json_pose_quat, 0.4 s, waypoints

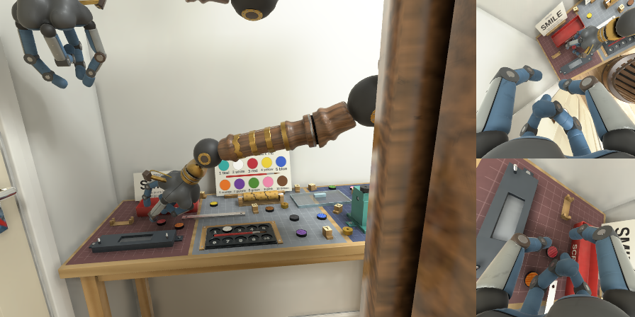R 661 309 40, 41 55 -73, 81 -59 0, 33, tips 0 -25 179, 50 0 179, 0 28 179, 26 0 113. L 542 435 448, 39 0 -92, 0 -100 0, 30, tips 0 22 179, 50 0 179, 0 -27 179, 26 0 114. Camera -128 247 402, 94 -25 -25, -27 -96 -6
{"right": {"position": [0.661, 0.309, 0.040], "rotation": [0.166, -0.827, -0.422, -0.331], "gripper": 0.033, "thumb": [0.000, -0.025, 0.179], "index": [0.050, 0.000, 0.179], "middle": [0.000, 0.028, 0.179], "ring": [0.026, 0.000, 0.113]}, "left": {"position": [0.542, 0.435, 0.448], "rotation": [0.001, 0.980, -0.002, 0.197], "gripper": 0.030, "thumb": [0.000, 0.022, 0.179], "index": [0.050, 0.000, 0.179], "middle": [0.000, -0.027, 0.179], "ring": [0.026, 0.000, 0.114]}}

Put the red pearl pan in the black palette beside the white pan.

{"right": {"position": [0.663, 0.302, 0.021], "ring": [0.026, 0.000, 0.114]}, "left": {"position": [0.541, 0.434, 0.448], "gripper": 0.029, "index": [0.049, 0.000, 0.179]}}
